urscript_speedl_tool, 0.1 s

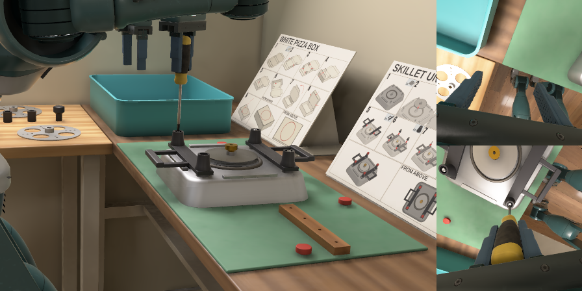R -66 198 1406, 0 100 0, -50 0 -87, 29. L -194 230 1637, 2 100 0, 49 -1 -87, 80. Base. Camera 1241, 1 25 97, 100 -6 0

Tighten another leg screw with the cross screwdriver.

speedl(in_tool([0.000, 0.000, 0.000, 0.01, -0.01, -2.22]), a=5) # right
rq_move(255) # right
speedl(in_tool([0.000, 0.000, 0.000, 0.00, 0.00, 0.00]), a=5) # left
rq_move(69) # left
set_base([0.000, 0.000, 0.00])
